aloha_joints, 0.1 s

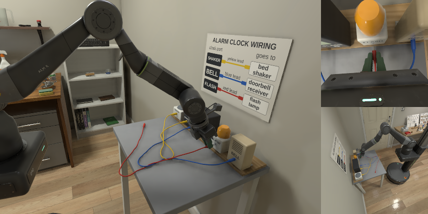R joints 2 66 57 11 30 -20, 803 -73 51, 46 8 -89, 17 -99 0, 9. Torso joints 478. Base. Camera 427 -626 489, 27 88 -40, 96 -28 2
[0.040, 1.155, 0.989, 0.190, 0.532, -0.348, 0.09, 0.478, 0.000, 0.000, 0.000]

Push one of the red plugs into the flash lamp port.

[0.040, 1.164, 0.964, 0.197, 0.542, -0.350, 0.00, 0.478, 0.000, 0.000, 0.000]
